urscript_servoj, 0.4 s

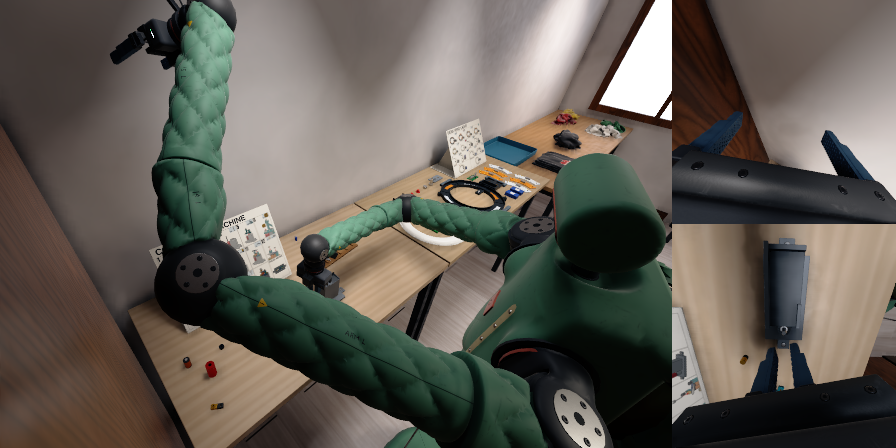R joints 63 37 -74 116 -110 99 -10, 655 -75 90, 0 -1 -100, -100 9 0, 18. L joints 109 18 -67 70 42 -90 37, 1008 74 790, 87 18 -46, 7 -97 -24, 110. Torso joints 748. Base. Camera 298 570 950, 33 -73 -60, -89 -45 6
servoj([1.1006, 0.6466, -1.2839, 2.0300, -1.9206, 1.7285, -0.1783]) # right
rq_move(212) # right
servoj([1.8986, 0.3147, -1.1650, 1.2278, 0.7366, -1.5636, 0.6449]) # left
rq_move(0) # left
set_torso([0.748])
set_base([0.000, 0.000, 0.0000])

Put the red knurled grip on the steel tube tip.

servoj([1.1530, 0.4731, -1.2895, 1.8983, -1.9124, 1.7690, -0.1220]) # right
servoj([1.8989, 0.3144, -1.1650, 1.2286, 0.7365, -1.5644, 0.6454]) # left
set_base([0.000, 0.000, -0.0003])
